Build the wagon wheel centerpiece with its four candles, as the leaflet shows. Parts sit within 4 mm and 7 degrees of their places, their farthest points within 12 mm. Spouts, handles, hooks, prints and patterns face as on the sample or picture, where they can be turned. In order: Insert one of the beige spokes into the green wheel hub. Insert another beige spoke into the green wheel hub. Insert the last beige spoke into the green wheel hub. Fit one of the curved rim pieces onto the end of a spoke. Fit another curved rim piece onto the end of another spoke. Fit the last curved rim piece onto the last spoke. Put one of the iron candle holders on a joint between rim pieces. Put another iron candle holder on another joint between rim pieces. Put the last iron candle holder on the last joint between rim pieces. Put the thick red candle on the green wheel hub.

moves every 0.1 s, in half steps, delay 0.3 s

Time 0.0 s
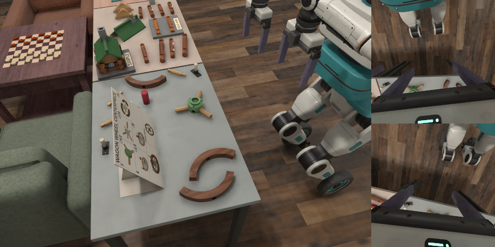C550 R564670510500600500532500405128e582614582 L585655440500600500532500405128e620600375

hold
B501500497
B504500491
B509500481
B514500471
B518499462
R501500502 L499500503 B521499454
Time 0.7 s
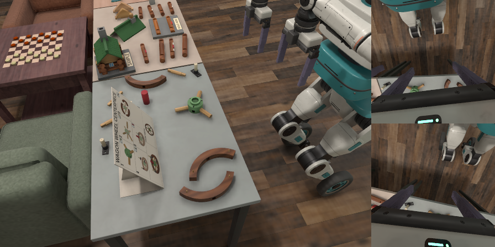C550 R564670511500600500530500405128e583614583 L583655442500600500530500405128e619600376

B524499447
B527499440
B530498434
B533498429
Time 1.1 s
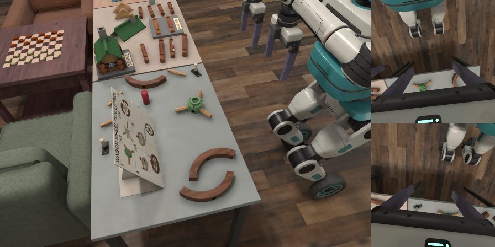C550 R561670522500600500518500402128e588614590 L571655451500600500518500402128e600600380

B535497425
B535497423
R501500502 B536497421
B536498421
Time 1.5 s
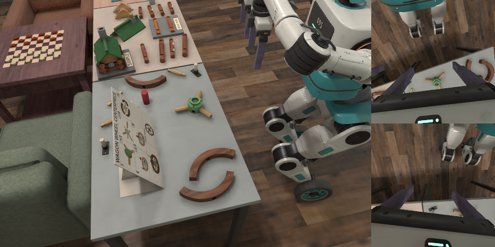C550 R559670541500600500497500400128e599614601 L554655469500600500497500400128e569600393

B536498421
B535497423
B534497426
B532498431
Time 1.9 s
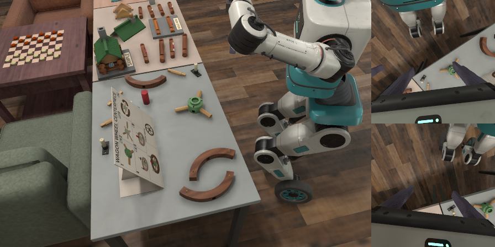C550 R561670563500600500473500404128e615614611 L539655494500600500473500404128e536600417

B529498436
B526499442
B523499448
B520499456
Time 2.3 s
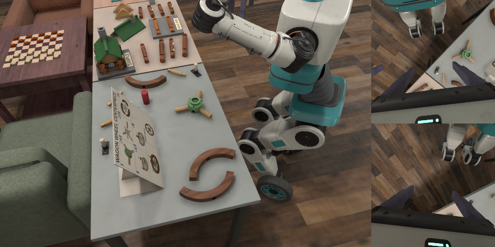C550 R569670582500600500452500412128e632614617 L532655520500600500452500412128e510600446

B516499465
R500500500 B512500474
R497500499 L499500498 B508500483
B504500493
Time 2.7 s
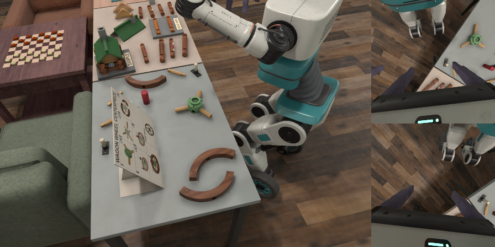C550 R576670594500600500440500420128e645614619 L530655538500600500440500420128e497600470

L499500498 B501500502
B501500509
B502500516
B504500524
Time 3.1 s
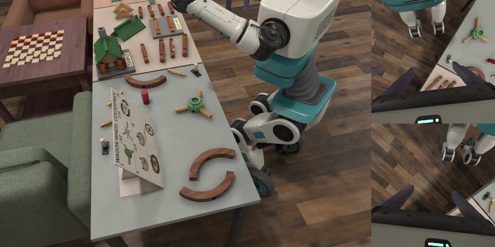C550 R578670597500600500436500423128e649614619 L530656543500600500436500423128e493600479

R497500499 B505500532
B506500538
L499500498 B507501544
B508501551
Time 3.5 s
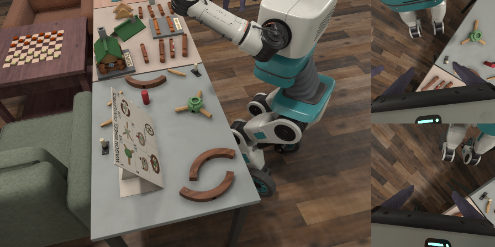C550 R571670595500600500441500419128e642614622 L526655539500600500441500419128e493600474

B509500557
B509500562
L500500500 B510501566
B511501570
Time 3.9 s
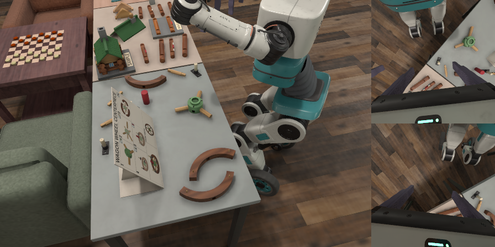C550 R553670591500600500453500412128e621614627 L517655528500600500453500412128e494600460

R497500499 B511501574
B511501577
B512501579
B512501581
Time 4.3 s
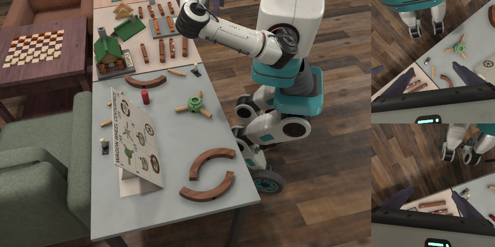C550 R532670581500600500470500405128e589614629 L508655513500600500470500405128e498600440

B512501582
B512501582
B513501581
B512501580
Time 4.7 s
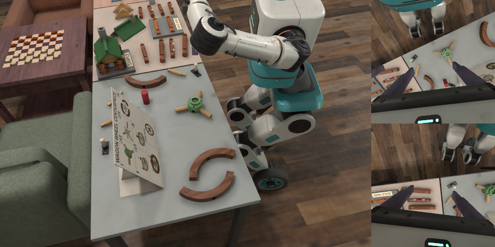C550 R505670561500600500497500400128e551614624 L501656489500600500497500400128e510600418

B512500579
B511500576
B511501572
B510501569
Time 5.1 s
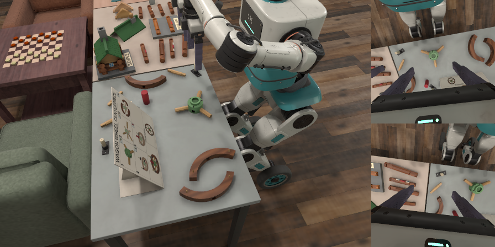C550 R486670536500600500522500402128e515614608 L500656465500600500522500403128e526600399

B510501565
B509500559
R501500502 B508500553
B507500548
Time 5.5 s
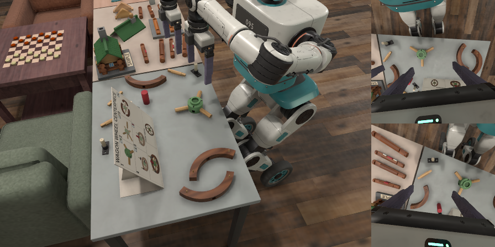C550 R475670511500600500543500410128e487614587 L504655445500600500543500410128e545600386

B507501542
B506500535
L498500501 B504500528
B503500521
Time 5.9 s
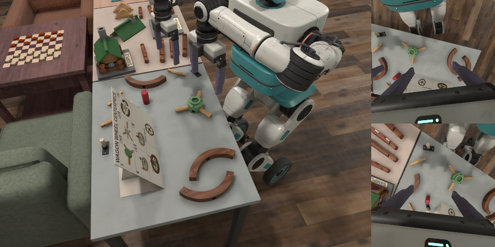C550 R471670492500600500557500418128e469614568 L510655431500600500557500418128e560600379

R501500502 B502500513
B501500506
R499500503
hold
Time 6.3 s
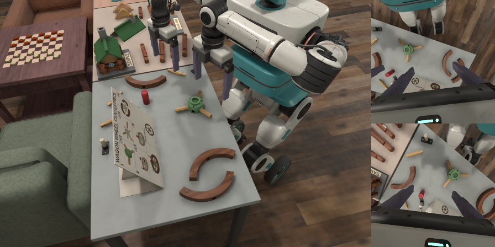C550 R470670482500600500563500422128e461614556 L513655425500600500563500422128e569600376

hold
hold
R495504510500508500500 L498504507499508503500
R488510523500514500460 L498512513497518505460
R483520533500520500460 L496526520495528506460
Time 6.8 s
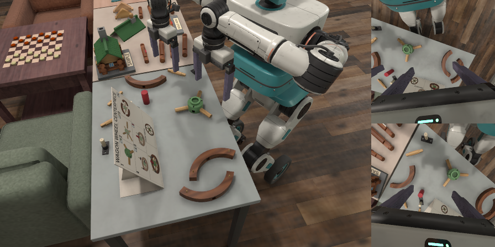C550 R469670481500600500564500423128e460614555 L514655424500600500564500423128e570600376

R482526537500524500460 L494538523494534508460
R481534539500526500460 L493544525495536510500
R478538543500526500460 L493546525495536510460
R478540544500528500460 L493546525497534509460
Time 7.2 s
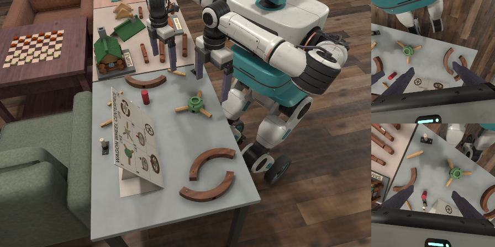C550 R468671485500600500558500419128e462616560 L513657426497600499556500417128e568602376

R478540544500528500460 L494546527497534511460
R483540545500528500460 L494546527499536511469
R489540545502528499472 L494548527499536511500
R491540545502528499500 L494548527499534511500e494524495
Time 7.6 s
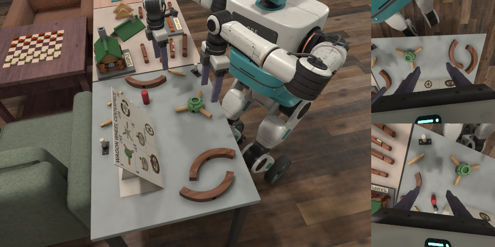C550 R463680495500600500538500407088e466623570 L512669432489599496529500404076e566607376

R493542544501528502500 L494546529501536510500e496524495
R497542545501528502500 L494546529502536512500
R500540546500528500500 L494546529502534512500
R501540546500528500500 L494546529501534510500
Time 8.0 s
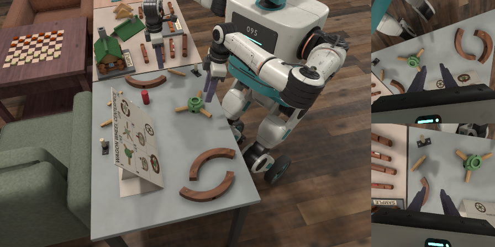C550 R460689505501600500517500401048e472628579 L510679438480598499502500400045e564612375

R506540546500528500500 L495546531503536510500
R510540545500528500500 L497546530505536511500
R514540546500528500500 L496546528505534511500
R515540543500528500500e547516530 L496544528505534509500
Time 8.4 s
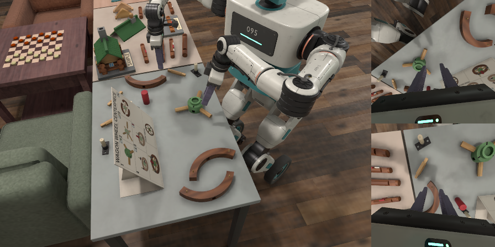C550 R459699515500600500495500400039e480632587 L509689445472596507475500403045e563620374

R514540544500526500500e545518524 L496544528505532509500
R512538540500524500500e542514521 L496544528505530509500
R511536536500522500500 L496542526506528506500
R509532531500518500500 L496538522506524505500
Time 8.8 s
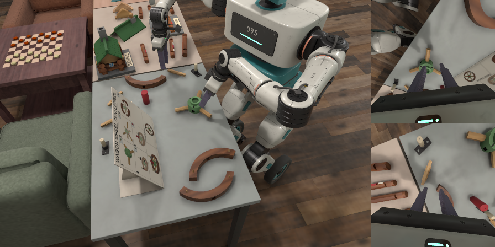C550 R462708525500600500473500404039e491636595 L508700452469593519449500414045e563628373

R507528523502514499500 L497532518504518505500
R504518513 L499520511501510504500
hold
hold
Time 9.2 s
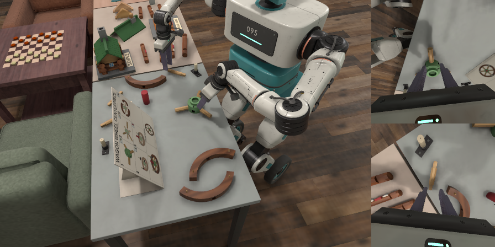C550 R465715532500600499459500409039e500638599 L507708457469591528434501425045e563636373

hold
R502512499 L500514500
R502526499 L500528500
R500530500 L500536500
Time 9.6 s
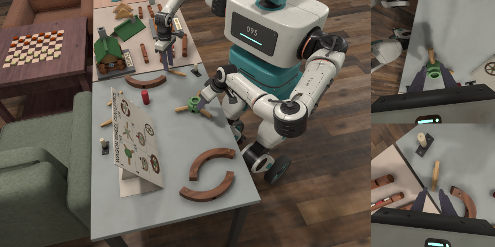C550 R465718535500600500455500411039e501637600 L507712459469590531429500430045e563638373

R500526500 L500538500
R500516500 L500534500
L500528500
L500516500
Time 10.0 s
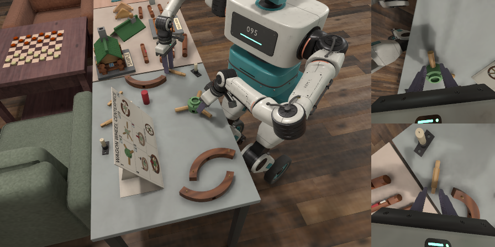C550 R465723535500600500455501411039e499637599 L507718459469590531429500430045e563641373

hold
hold
R500500500500498500461 L500500500500500500460
L499500498500500500460
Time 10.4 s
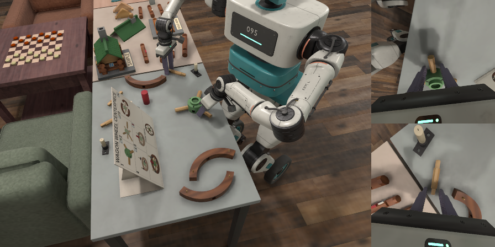C550 R465725535500600500455501411039e498636599 L507723459469590531429500430045e563645374

L500500500500500500460
L500500500
L500500500500500500460
L500500500500500500479
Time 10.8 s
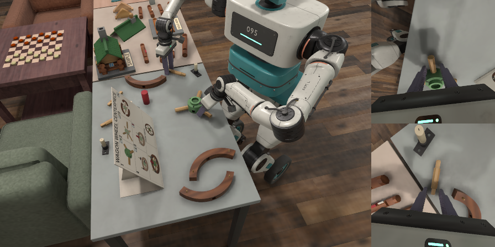C550 R466725535500600500456500410031e498636599 L507723459469590531429500430045e563645374

hold
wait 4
R501476491 L497498484498494501500
R506454477e498508501 L494496468494488500500
R513456446 L493496458494484500500
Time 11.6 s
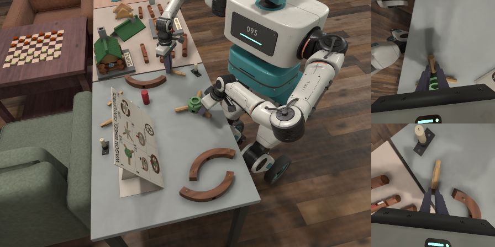C550 R466725535500600500456501410011e498636599 L507723459469590531429500430019e563645374

R518470417500500500500 L492496454496482501500
R521484404 L493496456497482503500
R519494400 L491496457497482503500
R514500397 L492496461499484503500
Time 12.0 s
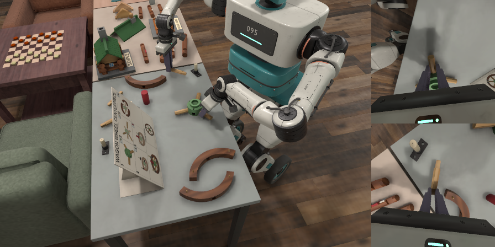C550 R467717526500600500456500410011e495637597 L507723455469591527433499426019e564644373

R507500395497498499500 L492496461499484504500
R501500395 L491496459499484504500
R495500397e440478387 L493494458499484504500
R487500397 L493494463499484504500
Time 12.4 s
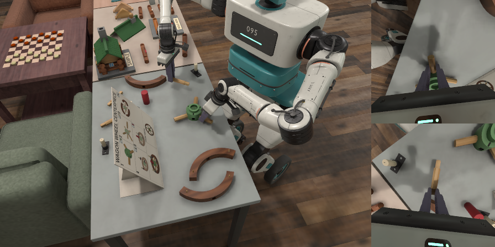C550 R470716504500600501456501410011e473631580 L507723448466591524440499420019e568644371

R480498400498498501500 L493494463499484504500
R474502403 L491494459499484504500
R471504406 L492494461497484505500
R473512412 L493494463497486505500
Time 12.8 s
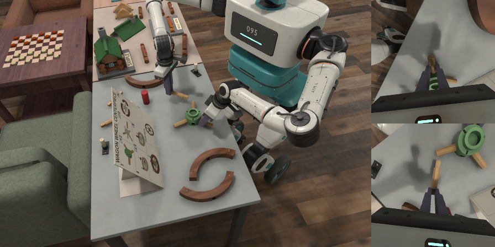C550 R468716481501600501457501410011e458627555 L506723442464591520448499414019e572644368

R480522420500498500500 L492496467499486504500
R492532442e499510435 L495496476503490503500
R503536468 L496498487504496505500
R502522487
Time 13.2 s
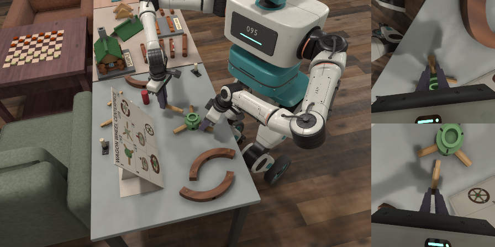C550 R463718461501600501457501410011e454627534 L506723436463591517455499411019e575643367

R501508497
hold
hold
R498500501
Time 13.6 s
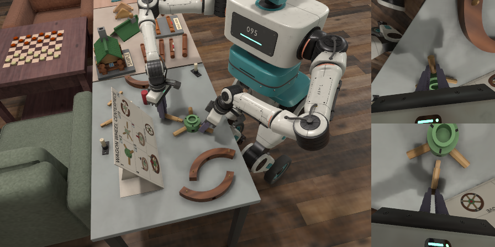C550 R462723455501600501458501409011e454630524 L506723434462591517457499410019e577644366

hold
R504500499 L498498501
R513498494 L500500500501500502500
R520498490 L500500500500500500500
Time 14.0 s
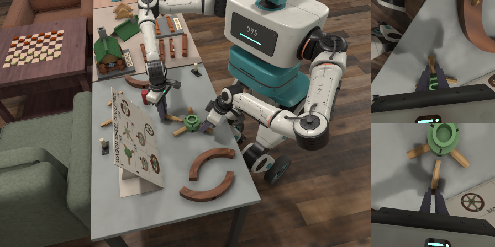C550 R462724455501600500458501409011e454630524 L506723434462591517457499410019e577644366

R524498489497500499500 L498500501501500502500
R526500490497498497500 L494498502501500504500
R529500487496498495500 L489496505502500506500
R543500483497498490500 L481494508502500508500
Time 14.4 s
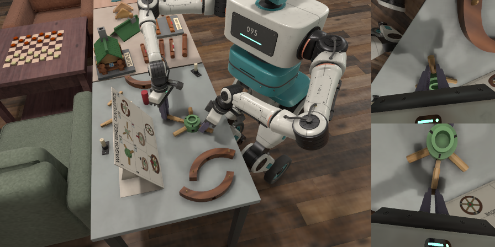C550 R465723453501600500458501409011e454630523 L506723434463591517457499410019e577644366

R554500477496496489500 L476492510503502510500
R561500473493496485500 L471490513506502513500
R568500471 L465488515
R557498476493496485500 L463486516507502515500
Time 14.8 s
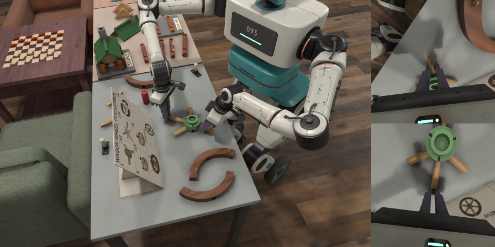C550 R466723453499600500457500410011e454630522 L506723434462591517458499409019e577644366

hold
R550498478
hold
hold
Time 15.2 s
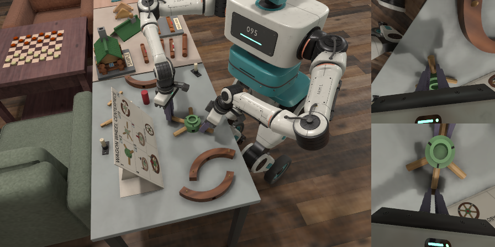C550 R470723451500600501458501409011e454630520 L506723434463591517457499410019e577644366

R537498484495496489500 L473490513504502511500
R524498490496498493500 L483494507502502508500
R513498496497498497500 L491496505501500504500
R502498499499498498500 L498500501501500502500
R498500501499500498500 L500500500
R497500503
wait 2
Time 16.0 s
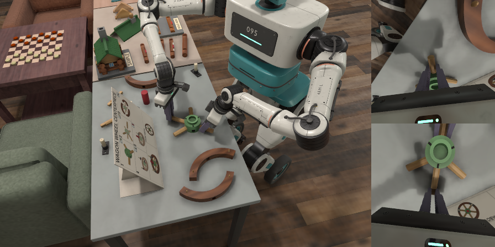C550 R470723451500600501458500409011e454630519 L506723434463591517457499410019e577644366

R496498501500498500523 L502500499500500500522
hold
hold
hold
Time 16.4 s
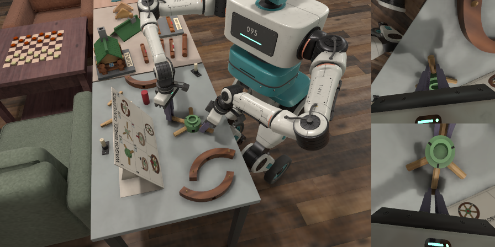C550 R470724451500600500457500410011e454630520 L506723434462591517457499410019e577644366

L500500500
R498500501500500500500
hold
hold
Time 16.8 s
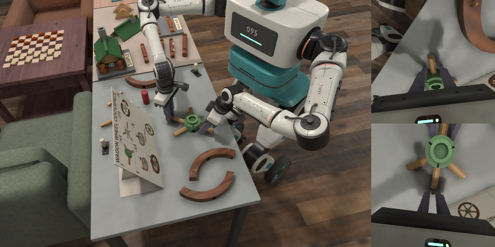C550 R470723451500600500458500409017e454630520 L506723434463591517457499410040e577644366

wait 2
R500472500 L500478500
R500448506500502500504 L500456500
R497444530499514498500 L497446499499496498500
R495458558499524496500e498474570 L493448498498490494504
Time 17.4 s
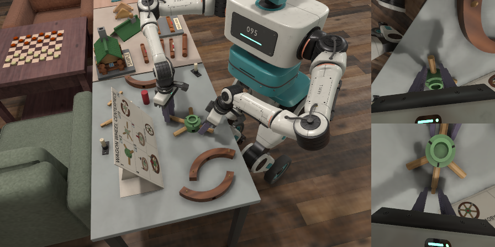C550 R470723451500600500458500409034e454630520 L506723434462591517457499410041e577644366

R494478577498532494500 L489456499495486491500
R492494584498536494500 L486468496495482489500
R490500583496536495500 L486486494496480487500
R489500579497534497500 L484496495496478487500
